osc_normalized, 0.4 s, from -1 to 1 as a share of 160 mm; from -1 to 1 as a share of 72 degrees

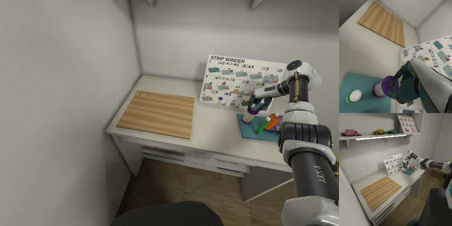R 532 -532 114, 0 0 -100, 62 79 0, 12, tips 15 27 125, 15 65 126, 6 43 74, -10 40 66, -22 39 59. Base. Head -8 43. Camera 102 -17 598, 68 -10 -72, -14 -99 0

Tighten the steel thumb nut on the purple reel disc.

[-0.004, -0.002, -0.003, -0.005, 0.003, -0.112, 1.00, 0.020, 0.173, -0.083, 0.032, -0.162, -0.090, 0.002, 0.005, -0.027, 0.000, 0.000, -0.026, 0.005, 0.000, -0.019, 0.000, 0.000, 0.000, 0.000, 0.000]
